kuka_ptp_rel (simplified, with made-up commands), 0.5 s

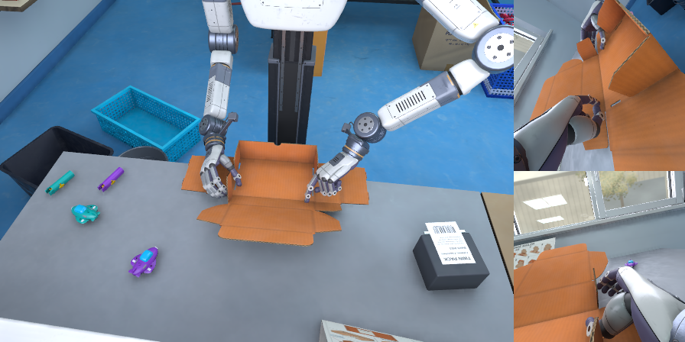R joints -26 1 -2 91 138 -20 -91, 418 -127 788, 57 65 -50, 82 -41 40, 55, tips 15 11 122, 21 81 125, 4 81 125, -13 81 121, -28 83 109. L joints 60 49 -120 109 161 31 -123, 419 155 782, 39 12 -91, -37 93 -4, 0, tips 33 -78 95, 29 -110 121, 5 -40 64, -10 -38 58, -22 -38 55. Torso joints 798. Base. Camera 1093 57 1608, -67 -11 -74, -14 99 -1

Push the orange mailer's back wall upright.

R: PTP_REL {A1 -3.56, A2 8.09, A3 -5.14, A4 11.68, A5 1.78, A6 8.66, A7 4.40}
R: GRIP(56.1)
R: SET_thumb({thumb_x 4.2, thumb_y 4.3, thumb_z 1.6})
L: PTP_REL {A1 15.36, A2 6.47, A3 -13.18, A4 1.63, A5 4.41, A6 -18.41, A7 0.19}
L: SET_index({index_x 0.6, index_y 0.9, index_z 0.6})
SET_torso({t1 1.4})
